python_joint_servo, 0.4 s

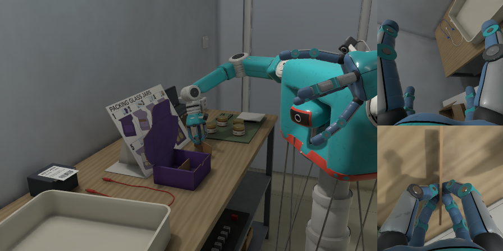R joints 44 84 -59 102 105 -70 45, 380 -409 47, -11 29 -95, 91 -36 -21, 1, tips 0 -7 123, 9 0 122, 0 8 122, -7 0 123. L joints 9 72 53 129 -90 84 -92, 367 432 447, 89 -27 -37, -39 -86 -32, 126, tips 0 73 123, 73 0 123, 0 -73 123, -73 0 123. Torso joints 470. Base. Camera 629 925 584, -14 -94 -32, -99 16 -3
right.servo_j([0.761, 1.469, -1.030, 1.777, 1.833, -1.226, 0.782])
right.gripper.move(0.001)
right.move_thumb(0.000, -0.007, 0.123)
right.move_index(0.009, 0.000, 0.122)
right.move_middle(0.000, 0.008, 0.122)
right.move_ring(-0.007, 0.000, 0.123)
left.servo_j([0.155, 1.251, 0.931, 2.254, -1.574, 1.467, -1.609])
left.gripper.move(0.126)
left.move_thumb(0.000, 0.073, 0.123)
left.move_index(0.073, 0.000, 0.123)
left.move_middle(0.000, -0.073, 0.123)
left.move_ring(-0.073, 0.000, 0.123)
torso.move(0.470)
base.move(0.000, 0.000, 0.000)

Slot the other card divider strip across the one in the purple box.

right.servo_j([0.799, 1.519, -0.979, 1.850, 1.820, -1.287, 0.580])
right.gripper.move(0.000)
right.move_thumb(0.000, 0.011, 0.111)
right.move_index(-0.014, 0.000, 0.106)
right.move_middle(0.000, -0.015, 0.105)
right.move_ring(0.017, 0.000, 0.105)
